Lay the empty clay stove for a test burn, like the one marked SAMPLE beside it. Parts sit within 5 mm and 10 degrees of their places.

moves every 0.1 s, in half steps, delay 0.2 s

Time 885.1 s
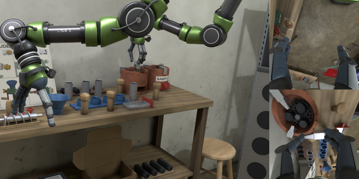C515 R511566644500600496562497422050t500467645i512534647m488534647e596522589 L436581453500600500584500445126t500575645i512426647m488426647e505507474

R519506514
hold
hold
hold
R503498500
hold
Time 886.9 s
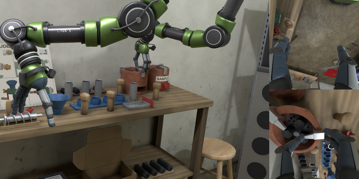C515 R517579649501600496557496418050t500467645i512534647m488534647e600523589 L435581453500600500584500445126t500575645i512426647m488426647e505507474

hold
hold
hold
R502500501
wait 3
Rt500507499i500493499m500494499
Rt500501500i500499500m500499500
Rt500499500i500502500m500502500
Rt500498500i500503500m500503500
Rt500497500i500504500m500504500
Rt500496500
Ri500502500
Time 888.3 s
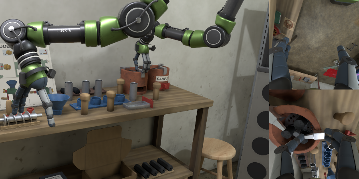C515 R517579649501600496557496418055t500465645i512536647m488536647e599523589 L435581453500600500584500445126t500575645i512426647m488426647e505507474

Rt500497500
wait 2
R503494500
R503486500
R507476498500506500500i500499500m500499500
R514464493501514498500
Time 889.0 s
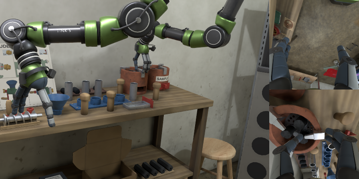C515 R517579649501600496557496418061t500461645i512539647m488538647e599523589 L435581453500600500584500445126t500575645i512426647m488426647e505507474

R527462484501530498500
R545470473503550497500
R561490460501568496500
R569508451501582498500
R568528443500586500500
